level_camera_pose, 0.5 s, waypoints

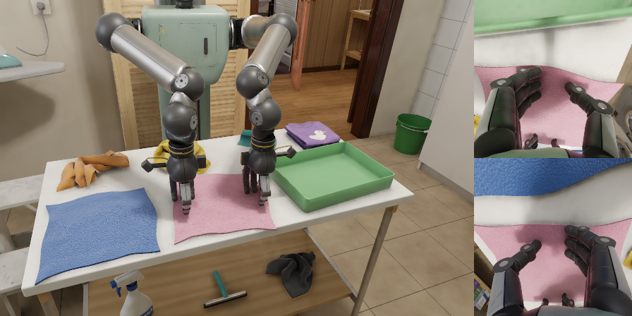R -119 554 699, 0 100 0, -25 0 97, 37, tips 0 -28 145, 23 27 147, 0 27 147, -23 27 147. L 75 553 740, -1 100 0, 25 0 -97, 37, tips 0 28 145, 23 -26 147, 0 -27 146, -23 -27 147. Base. Camera 1374, 2 51 86, 100 -3 0
R470638425500600500475500597037t500500500i500500500m500500500r500500500 L519638435499600500525500403037t500500500i500500500m500500500r500500500 B500500500

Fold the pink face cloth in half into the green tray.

R470639425500600500475500597023t500510498i500494499m500494499r500494499 L519639435499600500525500403026t500493499i500505499m500504500r500505500
